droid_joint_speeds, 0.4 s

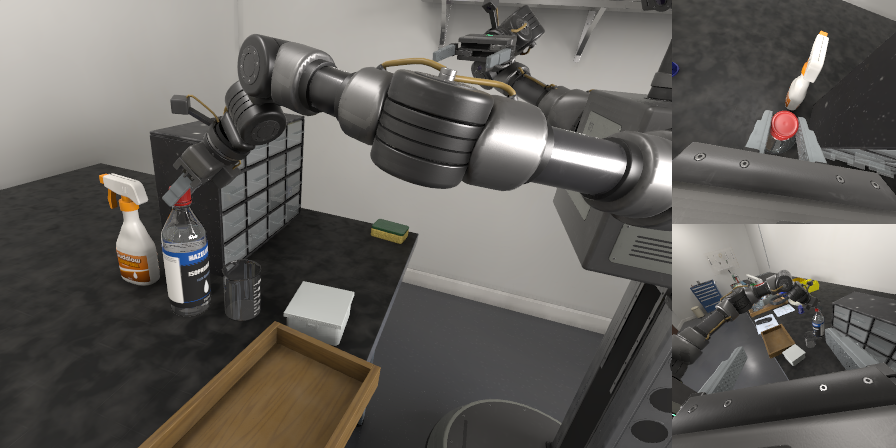R joints 108 45 -53 139 -52 -5 -42, 405 -48 480, 40 88 -25, 91 -41 0, 110. L joints 100 34 -92 62 -61 -18 -60, 799 359 235, 68 7 -73, 10 -99 0, 33. Torso joints 671. Camera 355 843 483, 28 -86 -42, -93 -35 8

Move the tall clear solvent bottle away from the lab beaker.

[0.00, 0.01, 0.00, 0.01, 0.00, 0.00, 0.01, 0.00, 0.23, -0.08, 0.05, -0.15, -0.24, 0.11, -0.02, 0.99, 0.001]
